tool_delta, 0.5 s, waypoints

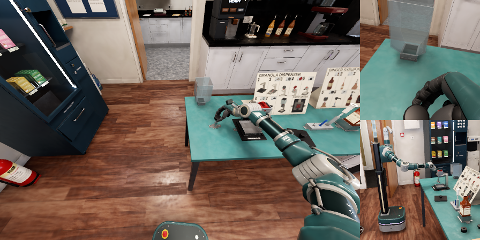R 245 551 548, -47 88 6, 14 0 99, 35, tips 15 19 125, 24 68 126, 6 70 126, -10 41 66, -21 40 59. Base. Camera 643, 0 73 69, 100 0 0

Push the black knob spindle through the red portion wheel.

R500500500500500500482t502526493i499488496m500488495r500500495l500500497 B500500500
